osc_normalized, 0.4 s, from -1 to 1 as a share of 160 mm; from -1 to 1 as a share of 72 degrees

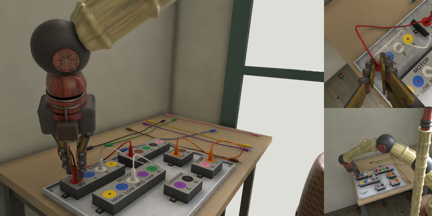R 560 503 67, 36 -24 -90, -53 -85 2, 10. Camera 107 737 316, 65 -73 -22, -74 -67 6

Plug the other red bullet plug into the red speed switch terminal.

[-0.004, 0.000, 0.003, 0.000, 0.000, 0.000, 0.62]
